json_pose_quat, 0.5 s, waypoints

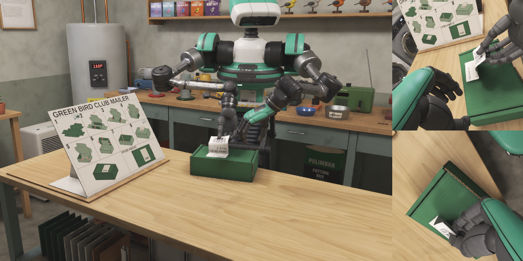R 484 -36 131, 94 3 -33, -33 0 -94, 0, tips 16 42 124, 21 52 124, 4 52 126, -12 48 122, -28 50 109. L 553 97 163, -16 -5 -99, -23 97 -1, 36, tips 15 -21 124, 21 -72 125, 4 -72 125, -12 -74 122, -27 -75 109. Base. Camera 1717 240 522, -92 -28 -28, -29 96 0
{"right": {"position": [0.484, -0.036, 0.131], "rotation": [0.416, -0.585, 0.570, -0.400], "gripper": 0.000, "thumb": [0.016, 0.042, 0.124], "index": [0.021, 0.052, 0.124], "middle": [0.004, 0.052, 0.126], "ring": [-0.012, 0.048, 0.122], "little": [-0.028, 0.050, 0.109]}, "left": {"position": [0.553, 0.097, 0.163], "rotation": [0.085, 0.115, -0.990, 0.013], "gripper": 0.036, "thumb": [0.015, -0.021, 0.124], "index": [0.021, -0.072, 0.125], "middle": [0.004, -0.072, 0.125], "ring": [-0.012, -0.074, 0.122], "little": [-0.027, -0.075, 0.109]}, "base": [0.000, 0.000, 0.000]}

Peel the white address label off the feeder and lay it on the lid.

{"right": {"position": [0.482, -0.035, 0.127], "rotation": [0.434, -0.593, 0.550, -0.397], "gripper": 0.001, "thumb": [0.016, 0.054, 0.119], "index": [0.021, 0.046, 0.122], "middle": [0.004, 0.047, 0.123]}, "left": {"index": [0.021, -0.073, 0.125], "ring": [-0.012, -0.073, 0.122]}}
